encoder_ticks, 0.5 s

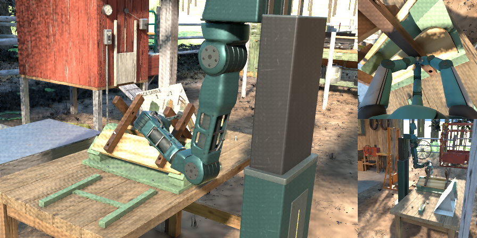R joints 8 3 114 -66 -70 -131, 445 -232 149, 17 -62 -77, -37 68 -63, 12, tips 0 -15 151, 13 7 151, -11 6 151. Torso joints 673. Base. Camera -493 1002 641, 56 -79 -25, -81 -59 4
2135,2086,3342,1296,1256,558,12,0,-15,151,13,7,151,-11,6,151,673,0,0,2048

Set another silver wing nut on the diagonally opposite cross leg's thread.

2131,2087,3334,1277,1248,584,20,0,-20,152,17,10,151,-16,9,151,673,0,0,2048
